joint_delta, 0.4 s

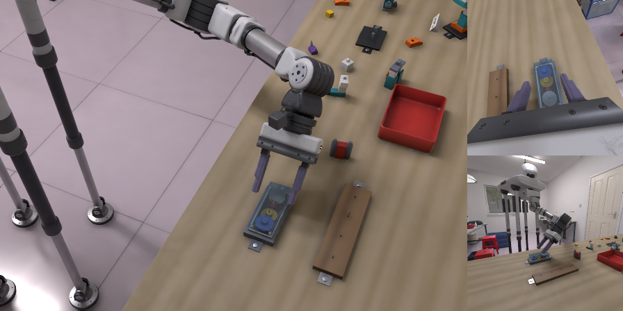R joints -17 62 74 83 85 75 56, 698 -375 66, -29 -63 -72, -91 42 0, 60. Torso joints 641. Camera 613 -969 835, 1 67 -75, 100 -1 1

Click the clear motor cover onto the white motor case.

R470542468516458551492500
